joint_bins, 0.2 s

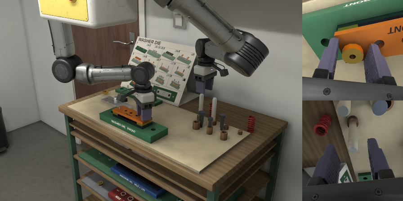R joints 37 39 -68 104 48 -84 -31, 420 -187 162, 0 0 -100, -100 1 0, 44. L joints -1 3 -66 101 0 -98 42, 174 -76 92, -1 0 -100, 41 91 0, 41. Torso joints 591. Base. Camera -620 -875 635, 66 64 -39, 69 -73 -1

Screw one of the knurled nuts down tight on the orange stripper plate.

128 128 128 128 128 128 128 119 127 128 128 128 126 129 130 49 128 128 128 128
